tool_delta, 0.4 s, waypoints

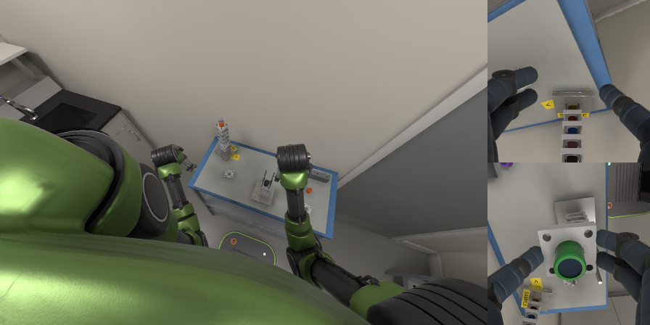R 159 606 295, 0 100 0, -38 0 -93, 46, tips 0 -31 145, 12 32 147, -12 32 147. L -283 727 412, 24 95 19, -64 0 77, 58, tips 0 38 145, 12 -37 146, -12 -37 147. Base. Camera 910, 0 87 49, 100 0 0

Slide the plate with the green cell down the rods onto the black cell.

R443516489500500495486t500509498i500494499m500493499 L500500500501500501501t500500500i500500500m500500500 B500500500
